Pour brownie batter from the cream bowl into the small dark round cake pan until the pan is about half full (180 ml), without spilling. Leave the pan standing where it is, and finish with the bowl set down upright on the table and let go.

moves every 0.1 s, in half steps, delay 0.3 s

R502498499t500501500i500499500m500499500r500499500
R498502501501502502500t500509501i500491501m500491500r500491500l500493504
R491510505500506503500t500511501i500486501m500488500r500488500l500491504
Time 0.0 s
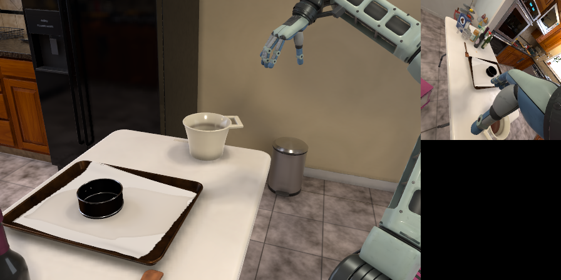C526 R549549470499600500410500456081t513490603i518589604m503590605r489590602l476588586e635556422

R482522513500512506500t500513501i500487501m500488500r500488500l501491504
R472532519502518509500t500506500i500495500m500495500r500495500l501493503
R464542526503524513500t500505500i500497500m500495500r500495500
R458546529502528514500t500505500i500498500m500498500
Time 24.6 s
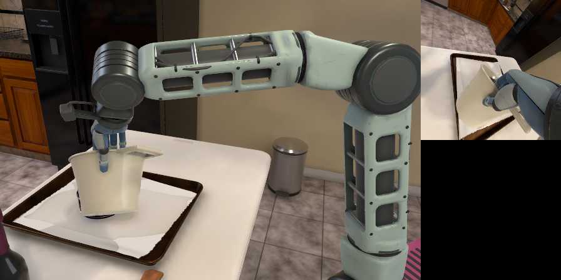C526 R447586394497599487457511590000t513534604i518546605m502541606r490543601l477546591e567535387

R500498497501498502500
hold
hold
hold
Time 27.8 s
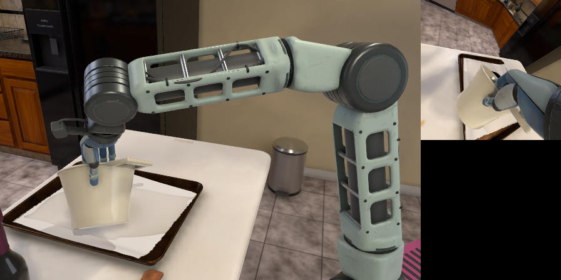C526 R443591391497599487452510587000t513534604i518546605m502541606r489543601l477546591e563536390

hold
hold
hold
hold
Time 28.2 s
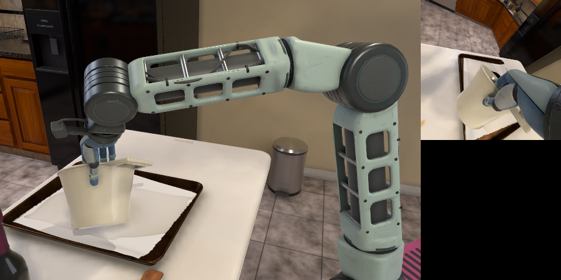C526 R443591391497599487452510587000t513534604i518546605m502541606r489543601l477546591e563536390

hold
hold
hold
hold
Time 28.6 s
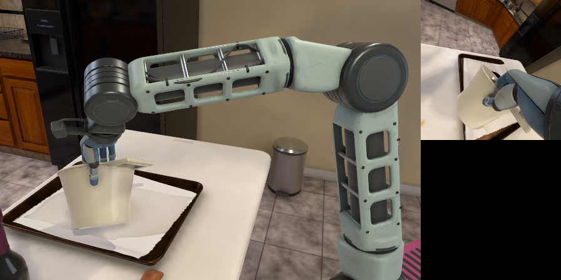C526 R443591391497599487452510587000t513534604i518546605m502541606r489543601l477546591e563536390

hold
hold
hold
hold
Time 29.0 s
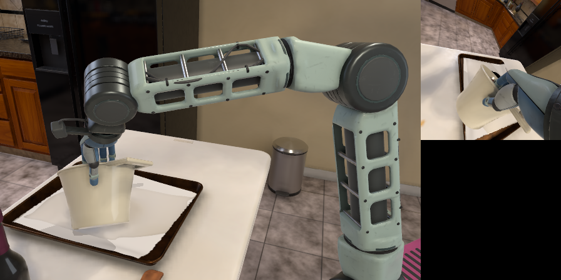C526 R443591391497599487452510587000t513534604i518546605m502541606r489543601l477546591e563536390

hold
hold
R501492504497500500500
R499492508492500497500
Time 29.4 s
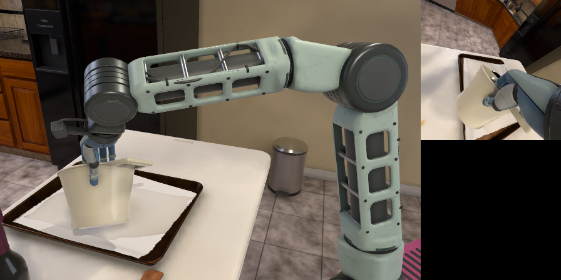C526 R443591391497599487452510587000t513534604i518546605m502541606r489543601l477546591e563536390

R496492520486498496500i498481490m502494496l499497499
R492492531480498496500
R489494542476498494500
R487496546475496493500m499497498l500497499
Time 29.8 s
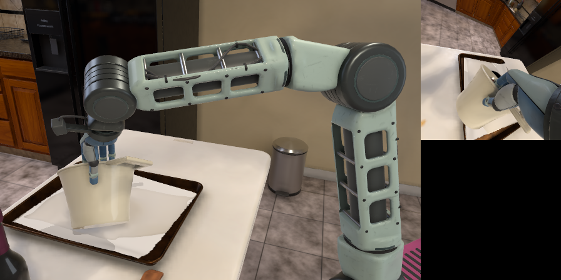C526 R443591392499599484452514587000t513534604i518546605m502541606r489543601l477545591e562537391

R488496547474496491500m499498499l500497499
R489494545474498491500
R491490535472498493500m500495497
R494486529472498493500e473530561
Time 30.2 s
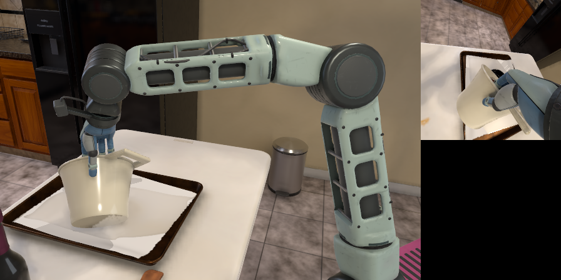C526 R441591400503594467452531582000t513534604i517546605m505542606r489543600l476545591e558540401

R496482525471500491500
R496482525472500490500
R496482522474500491500
R496484522472500493500m501494497l501497499
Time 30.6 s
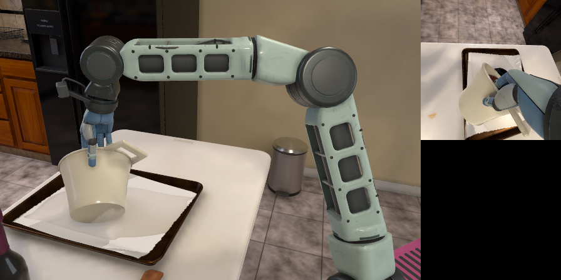C526 R438590407510585448453550573000t513534604i517547605m503542606r489543600l476544591e553545414

R496484522472500493500
R496484522472500490500
R496486522474500491500
R496488520475500493500
